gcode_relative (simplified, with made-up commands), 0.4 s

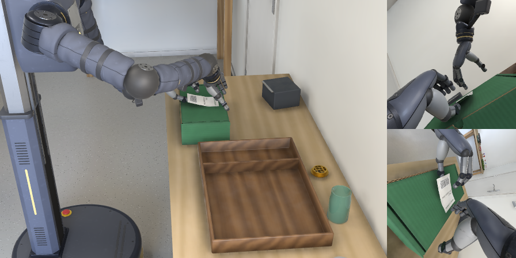R 593 -26 923, 48 3 -88, -23 97 -9, 85, tips 15 -3 124, 21 97 126, 4 97 125, -13 97 121, -28 98 106. L 494 45 922, 85 -1 -53, -53 1 -85, 33, tips 15 -19 123, 21 -67 125, 4 -67 125, -12 -67 122, -28 -70 110. Base. Camera 473 -1646 1786, 1 86 -51, 100 -2 -2

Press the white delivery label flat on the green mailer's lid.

T1 G91 G1 X-7.6 Y12.2 Z-14.1 A0.0 B0.0 C0.0 S85.3
T2 G91 G1 X0.7 Y0.5 Z1.4 A0.0 B0.0 C0.0 S29.9
T2 M100 (thumb) -0.3 -5.0 0.5
